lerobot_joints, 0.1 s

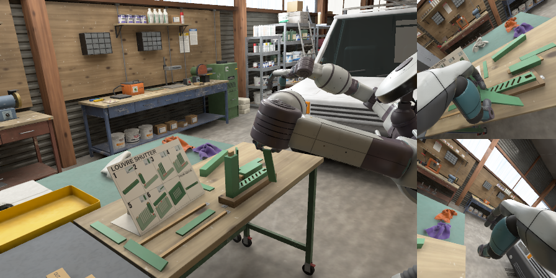R joints 146 87 -88 110 -135 78 -126, 686 -658 425, 39 -30 -87, 70 -52 49, 57, tips 22 19 153, 29 96 155, 6 97 155. L joints 140 20 -95 117 69 -82 90, 628 -138 226, 1 0 -100, -99 17 -1, 18, tips 24 -31 134, 26 -83 136, 9 -56 78. Torso joints 395. Base. Camera 385 1165 708, 36 -89 -30, -93 -36 -6
{"right_j1.pos": 145.9, "right_j2.pos": 87.0, "right_j3.pos": -87.7, "right_j4.pos": 109.9, "right_j5.pos": -135.0, "right_j6.pos": 78.0, "right_j7.pos": -125.7, "right_grip.pos": 48, "right_thumb_x.pos": 21.8, "right_thumb_y.pos": 19.0, "right_thumb_z.pos": 153.1, "right_index_x.pos": 29.5, "right_index_y.pos": 96.3, "right_index_z.pos": 154.8, "right_middle_x.pos": 5.7, "right_middle_y.pos": 96.7, "right_middle_z.pos": 154.6, "left_j1.pos": 140.0, "left_j2.pos": 20.3, "left_j3.pos": -95.5, "left_j4.pos": 116.8, "left_j5.pos": 69.1, "left_j6.pos": -81.5, "left_j7.pos": 90.2, "left_grip.pos": 15, "left_thumb_x.pos": 24.3, "left_thumb_y.pos": -31.3, "left_thumb_z.pos": 133.7, "left_index_x.pos": 25.7, "left_index_y.pos": -83.3, "left_index_z.pos": 135.9, "left_middle_x.pos": 8.6, "left_middle_y.pos": -56.1, "left_middle_z.pos": 78.0, "t1.pos": 395.4, "forward.pos": 0.0, "left.pos": 0.0, "turn_left.pos": 0.0}

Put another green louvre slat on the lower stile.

{"right_j1.pos": 145.9, "right_j2.pos": 86.9, "right_j3.pos": -87.7, "right_j4.pos": 109.9, "right_j5.pos": -135.0, "right_j6.pos": 78.0, "right_j7.pos": -125.7, "right_grip.pos": 48, "right_thumb_x.pos": 21.9, "right_thumb_y.pos": 18.6, "right_thumb_z.pos": 153.1, "right_index_x.pos": 29.4, "right_index_y.pos": 96.4, "right_index_z.pos": 154.8, "right_middle_x.pos": 5.7, "right_middle_y.pos": 96.0, "right_middle_z.pos": 154.5, "left_j1.pos": 140.2, "left_j2.pos": 20.1, "left_j3.pos": -95.4, "left_j4.pos": 115.8, "left_j5.pos": 69.6, "left_j6.pos": -80.8, "left_j7.pos": 86.6, "left_grip.pos": 2, "left_thumb_x.pos": 24.3, "left_thumb_y.pos": -37.3, "left_thumb_z.pos": 131.7, "left_index_x.pos": 26.6, "left_index_y.pos": -77.2, "left_index_z.pos": 133.7, "left_middle_x.pos": 8.6, "left_middle_y.pos": -56.1, "left_middle_z.pos": 77.9, "t1.pos": 395.5, "forward.pos": 0.1, "left.pos": 0.1, "turn_left.pos": 0.0}
